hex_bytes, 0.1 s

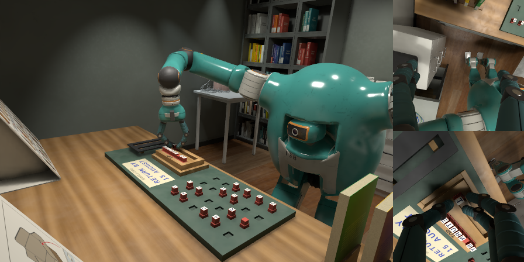R -65 312 865, 8 99 6, 99 -9 12, 16, tips 0 -17 144, 12 21 147, -12 13 145. L 472 54 484, -1 100 1, -77 -1 64, 126, tips 0 75 145, 12 -74 147, -12 -74 147. Base. Camera 376, 1 29 96, 100 -4 0

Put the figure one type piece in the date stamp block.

800800800800800800C618007F47FF80080080080080E7FC800800800800800800000800800800800800800800800800800800800
